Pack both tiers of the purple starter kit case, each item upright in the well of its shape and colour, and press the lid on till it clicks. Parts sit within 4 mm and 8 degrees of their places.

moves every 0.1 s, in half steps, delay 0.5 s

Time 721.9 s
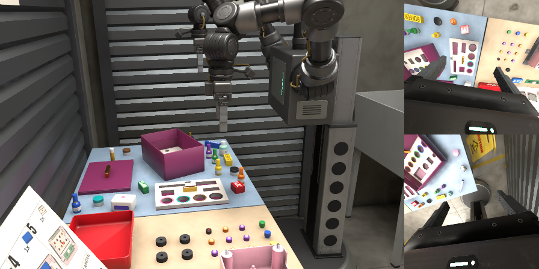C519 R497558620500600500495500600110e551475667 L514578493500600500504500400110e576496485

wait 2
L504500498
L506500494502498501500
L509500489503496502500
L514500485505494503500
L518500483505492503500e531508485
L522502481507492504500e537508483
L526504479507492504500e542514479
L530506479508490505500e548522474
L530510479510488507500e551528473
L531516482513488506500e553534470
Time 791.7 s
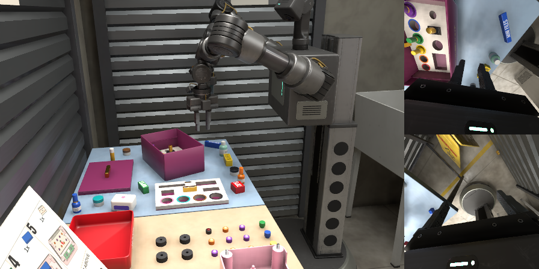C519 R504604662500600500537500593110e523502713 L499608571499600500593501537031e520518517

L504518500
hold
hold
hold
hold
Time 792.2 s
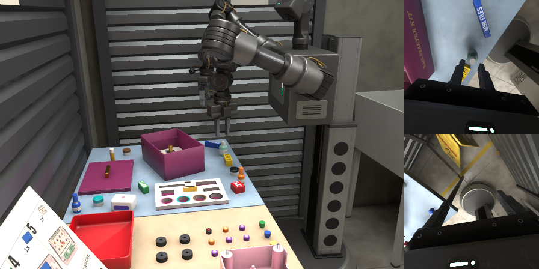C519 R504604662500600500537500593110e523502713 L519618579500600500592500539031e515521524

L502508501
L503518499
L503526499
L502528501
L501524503
L500516500500500500492
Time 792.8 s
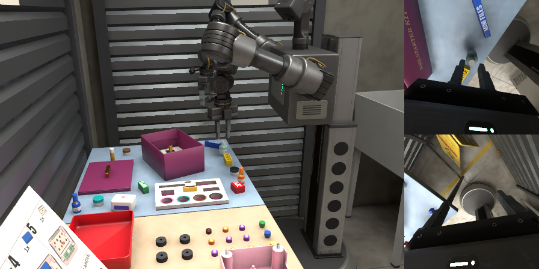C519 R504604662500600500537500593110e523502713 L519619579500600500592500539031e514523524

L500508500
hold
hold
L500500500500500500492
hold
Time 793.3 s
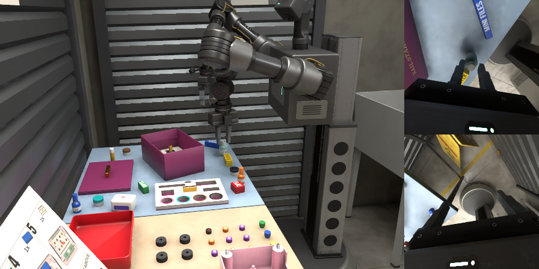C519 R504604662500600500537500593110e523502713 L519625579500600500592500539031e512527525

L501500498500500500493
hold
L500500500500500500493
hold
hold
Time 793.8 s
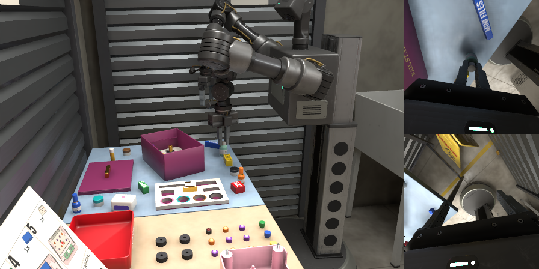C519 R504604662500600500537500593110e523502713 L519626579500600500592500539017e511528525

hold
L500488500
L497470498
L487442494e527450484
L474420488500502500500e540436476
L455414481
L436420473500502500500
L419434467500502500500
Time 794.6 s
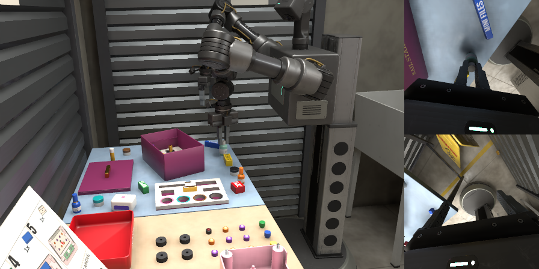C519 R504604662500600500537500593110e523502713 L519625579500600500592500539017e512528525

L408446462500504500500
L406458461500504500500
L402466460499504502500e505486508
L400482459499504502500
L403502459499504502500
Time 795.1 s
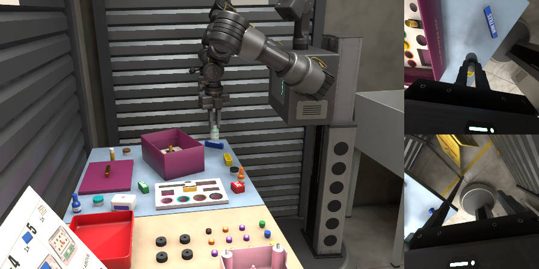C519 R505604662500600500537500593110e523502713 L509605574500600500592500538017e520515518

L417540466499504502500
L440574475
L467588486
L487580494
L498558499
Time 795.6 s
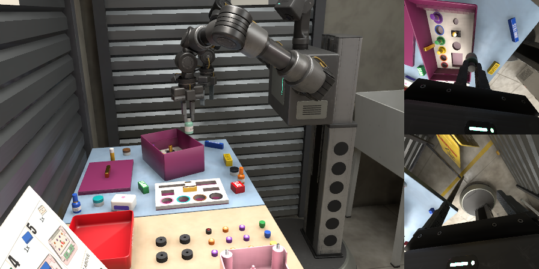C519 R505604662500600500537500593110e523502713 L484597564501600501594499535017e523512517

L502538501
L502518501
hold
hold
hold
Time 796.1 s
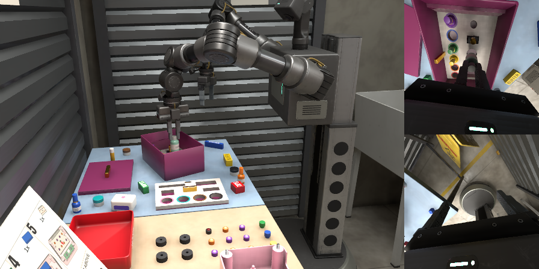C519 R504604662500600500537500593110e523502713 L473614560500600500594500534017e516523519

hold
L500502500
L501506503
L501512503
L502514501
L500522500
L500528500
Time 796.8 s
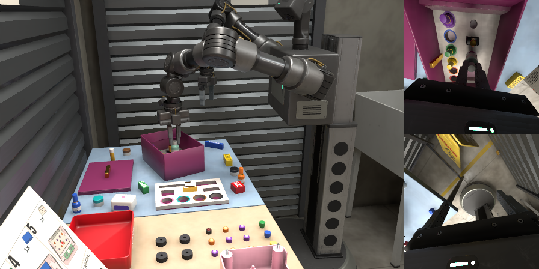C519 R504604662500600500537500593110e523502713 L473617560500600500594500534017e515526519

L500528500
L500520500
L502512501
hold
hold
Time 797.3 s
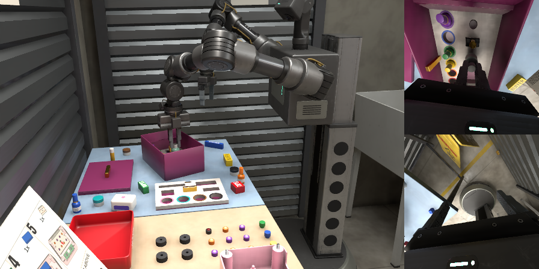C519 R504604662500600500537500593110e523502713 L473621560500600500594500534017e514528519

L500502500500502500510
L500502500500502500506
hold
hold
hold
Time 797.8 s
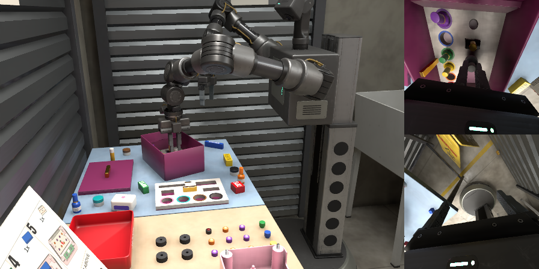C519 R504604662500600500537500593110e523502713 L473625560500600500594500534017e513531519

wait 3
L501484498
L504464498
L512434493e522454492
L524416485500498500500e532440483
L549420465
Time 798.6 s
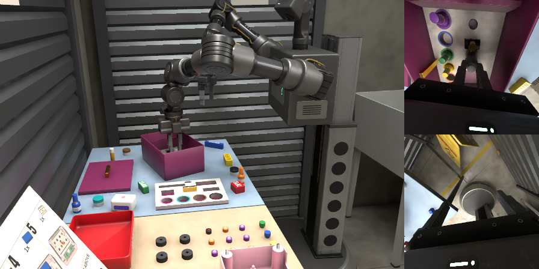C519 R504604662500600500537500593110e523502713 L473625560500600500595500533023e513531519

L572440447499498497505
L587474435499498497500
L592502431
L594518432500496500500
L596522433
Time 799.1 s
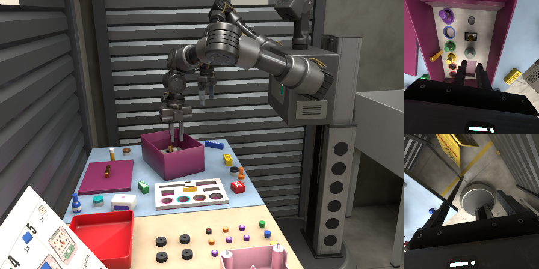C519 R504604662500600500537500593110e523502713 L476611558499600500594500533023e517523517

L596524433e568518420
L597526431501498498500e575518425
L597526431501496498500e579528425
L594524432
L584526440498498499500
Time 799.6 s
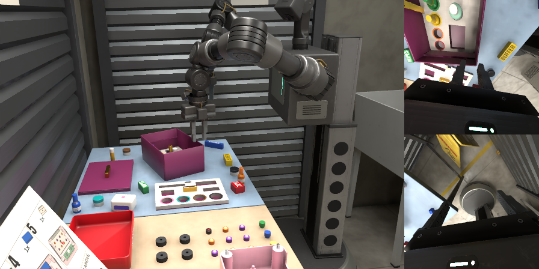C519 R504604662500600500537500593110e523502713 L498608541500600500593500536028e531519496

L570528450498498499500
L547524468
L526520481
L510512492
L504504498
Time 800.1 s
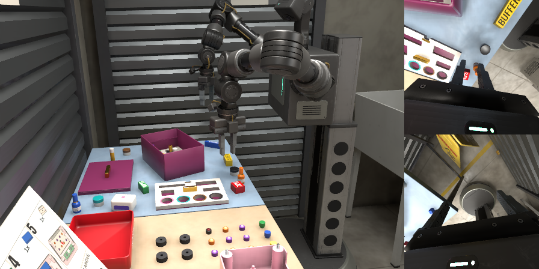C519 R504604662500600500537500593110e523502713 L523615524500600501593500538028e551526476

hold
hold
hold
L500510500
L500522500
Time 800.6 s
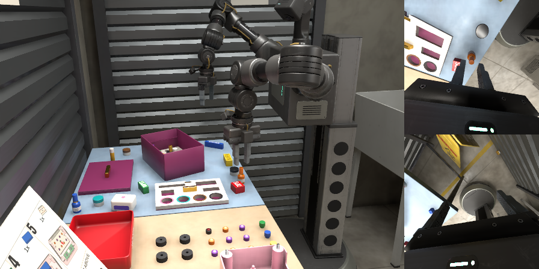C519 R504604662500600500537500593110e523502713 L531620518500600500592500538028e561534468

L500532500
L499534502
L501526503
L502516501500500500492
L500508500
L500506500
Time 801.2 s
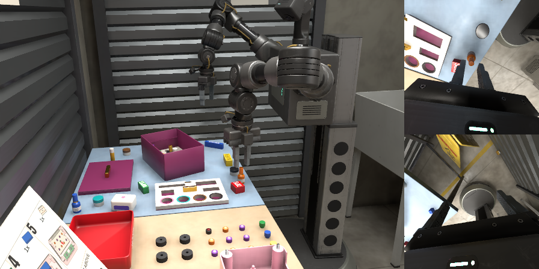C519 R504604662500600500537500593110e523502713 L531622518500600500592500538028e560535468

hold
L500500500500500500492
hold
L500500500500500500495
hold
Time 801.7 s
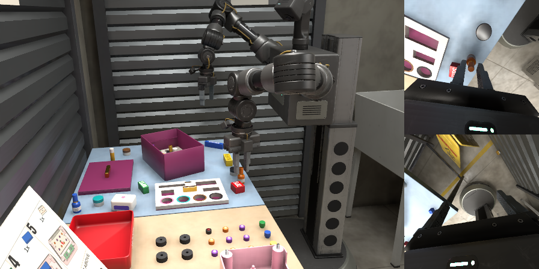C519 R504604662500600500537500593110e523502713 L531628518500600500592500538025e558538468

L500500500500498500495
Le500494500
L500498500500500500500
hold
hold
L500486500
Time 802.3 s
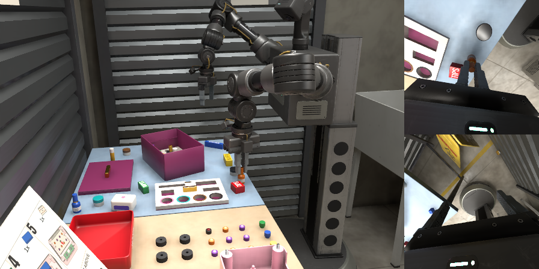C519 R504604662500600500537500593110e523502713 L531628518500600500592500538013e558538468

L497466501
L487438506
L474418511e504446517
L449412520500502500500e488436530
L429422525e467438543
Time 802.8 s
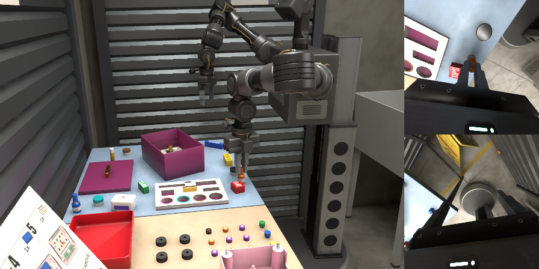C519 R504604662500600500537500593110e523502713 L531628518500600500592500539013e557537468

L410440532500502500500
L399460535500502500500
L393472536500504500500
L392478538
L392480538e432478573
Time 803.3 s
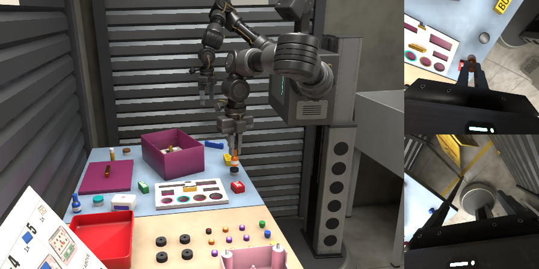C519 R505604662500600500537500593110e523502713 L524610520500600500593500538013e558528471

L392484538499502502500e434482576
L391492537499504502500e434490581
L393508536
L406536532501502503500
L423564527501502503500
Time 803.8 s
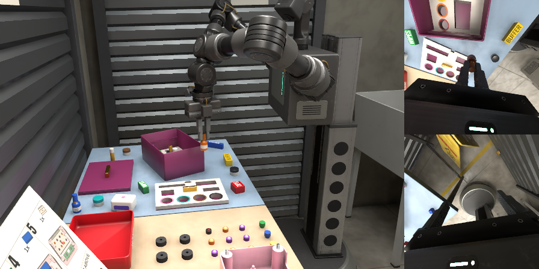C519 R504604662500600500537500593110e523502713 L498601530501600500593499536013e542518486

L450582515
L474582507
L493564500
L500540500
L501518498
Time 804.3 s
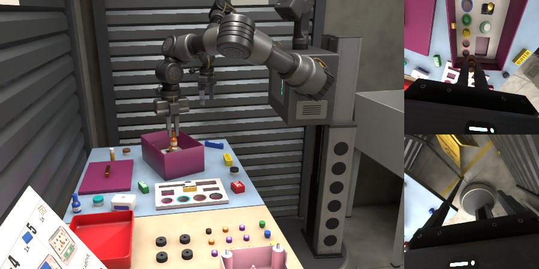C519 R504604662500600500537500593110e523502713 L472603539501600500594499534013e525518507

hold
hold
hold
hold
L502506501
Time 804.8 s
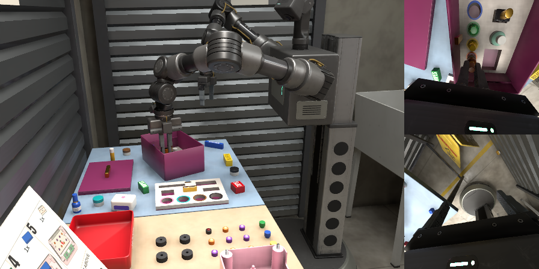C519 R504604662500600500537500593110e523502713 L467619541500600500594500534013e517529511

L500512500
L500516500
L500516500
L500522500
L500526500
L500524500
L500516500
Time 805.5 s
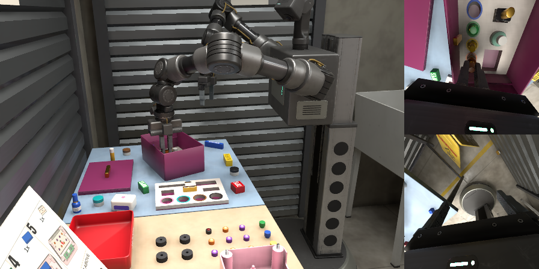C519 R504604662500600500537500593110e523502713 L467621541500600500594500534013e517530510

hold
hold
L503502499
hold
hold
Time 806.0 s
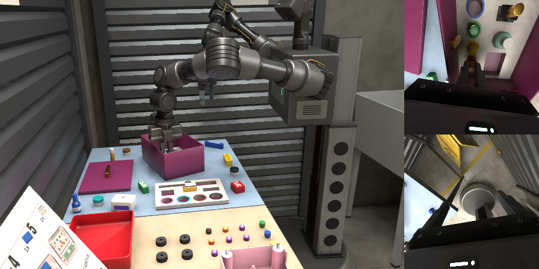C519 R504604662500600500537500593110e523502713 L467626541500600500594500534013e516533510

L501502498499500497510
L500502500499500497506
hold
hold
hold
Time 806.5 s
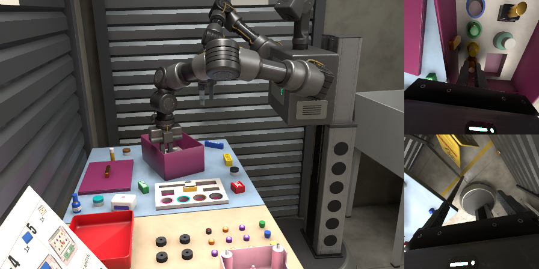C519 R504604662500600500537500593110e523502713 L467627541499600500594500534013e516534510

hold
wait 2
L502488501
L503474499
L500450500
L500432500
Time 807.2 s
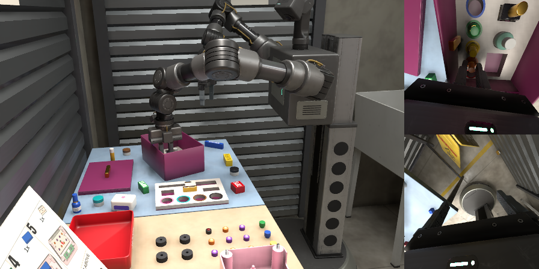C519 R504604662500600500537500593110e523502713 L467627541501600500594499534019e515534511

L499428502
L500436500
L500454500
L500470500
L500486500
hold
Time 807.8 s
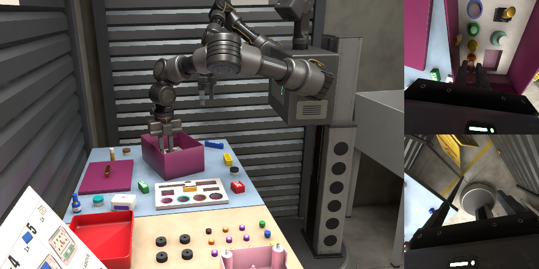C519 R504604662500600500537500593110e523502713 L467618540501600500594500534019e517529511

hold
hold
hold
R500496500 L500498500e504490500
R500488500e500490500 L500490500e503482499
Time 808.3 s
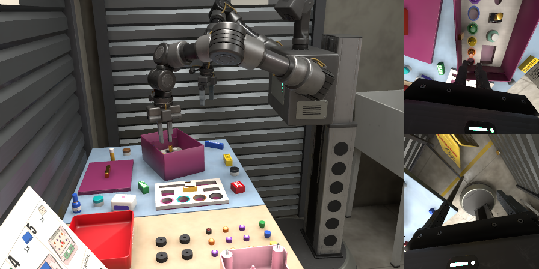C519 R504604662500600500537500593110e523502713 L467608541501600500594499534019e519523512

R500478500e500478500 L500476500e503474499
R502466501e500466500 L502466501e501466498
R500456500e502456501 L502456501e501456498
R500444500e503450502 L500444500e503448499
R500444500e505450503 L500442500e503448499
R502450501e503452502 L500450500e503452499
R502456501e500454500 L502456501e501454498
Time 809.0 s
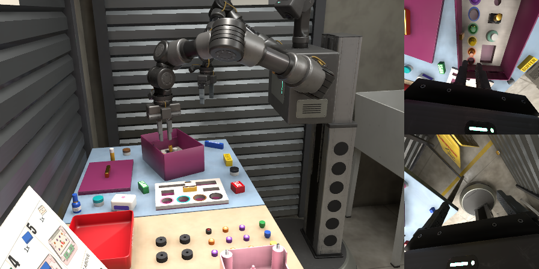C519 R504601662500600500537500593110e523500713 L467605541501600500594499534019e520520512

R501456498e498456499 L500458500e501456498
R501456498e500456500 L500456500e501456498
R500456500e500456500 L500454500e501456498
R500456500e500456500 L500454500e501454498
R500454500e500456500 L500456500e501454498
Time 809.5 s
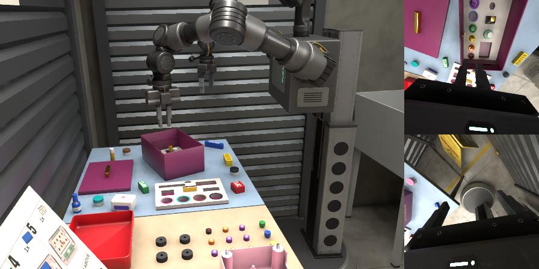C519 R504588662500600500537500593110e524488713 L467592541500600500594500534019e520507512

R500456500e500456500 L500458500e501456498
R500458500e500456500 L500458500e501456498
R500458500e500458500 L500456500e501456498
R502458501e500458500 L500458500e501458498
R500456500e500456500 L500456500e501456498
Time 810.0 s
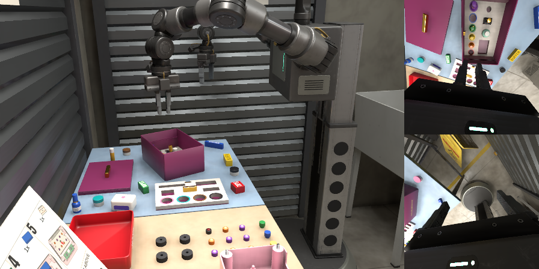C519 R504577662500600500537500593110e524476713 L467581541501600500594499534019e520496512

R500458500e500456500 L502458501e501456498
R500462500e496460500 L500462500e499460497
R502474501e494468498 L500474500e498468496
R500486500 L500486500
hold
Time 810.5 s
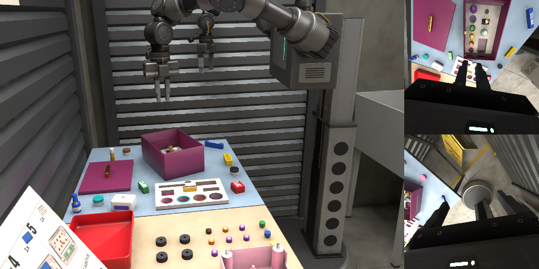C519 R504566662500600500537500593110e524465713 L467570541501600500594499534019e520485513

hold
R500498500
hold
hold
B500500501
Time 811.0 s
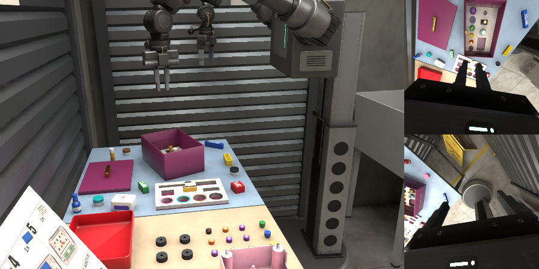C519 R505558662500600500537500593110e523456713 L467562541501600500594499534019e519476512

B502500508
B504500520
L501500496 B506500533
R499500494 B508500544
B511501554
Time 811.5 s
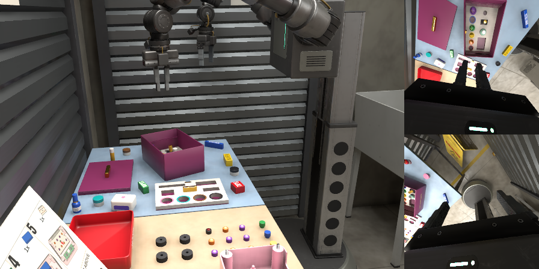C519 R504558662500600500537500593110e523456713 L467562541501600500594499534019e520476512

R499498494 B513501563
L500500497 B514501570
B514501573
L504500499 B515501578
L504500499 B516501579
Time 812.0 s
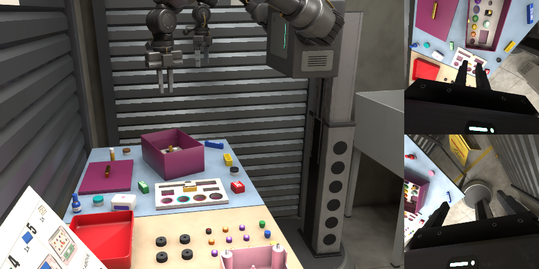C519 R499558653500600500529500596110e513456705 L472562529501600500591499541019e527476505

B516501579
B515501576
B514501571
B513501564
B511501556
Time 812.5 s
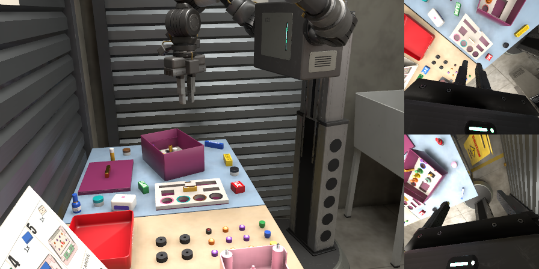C519 R486558621500600500503500600110e487456675 L492562494501600500577499563019e551476485

L499498503 B509501546
B507501535
R499500504 B504500523
L497498503 B502500510
L497498505 B501500503
